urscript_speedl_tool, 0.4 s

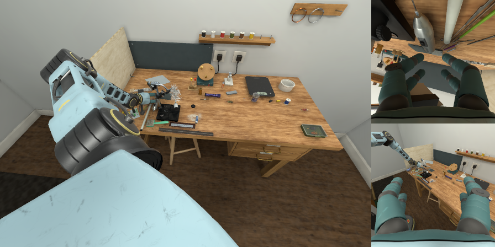R 440 244 161, -65 23 72, 74 1 67, 112, tips 19 -66 131, 19 66 131, -19 66 131, -19 -66 131. L -209 599 673, 31 59 74, -95 21 23, 33, tips 19 24 131, 19 -25 131, -19 -25 131, -19 25 131. Camera 659, 0 79 62, 100 0 0

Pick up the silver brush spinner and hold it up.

speedl(in_tool([0.000, 0.000, 0.000, 0.00, 0.00, 0.00]), a=5) # right
rq_move(0) # right
set_thumb([0.000, 0.000, 0.000]) # right
set_index([0.000, 0.000, 0.000]) # right
set_middle([0.000, 0.000, 0.000]) # right
set_ring([0.000, 0.000, 0.000]) # right
speedl(in_tool([0.001, -0.008, 0.012, -0.01, -0.01, -0.02]), a=5) # left
rq_move(180) # left
set_thumb([0.000, 0.000, 0.000]) # left
set_index([0.000, 0.000, 0.000]) # left
set_middle([0.000, 0.000, 0.000]) # left
set_ring([0.000, 0.000, 0.000]) # left
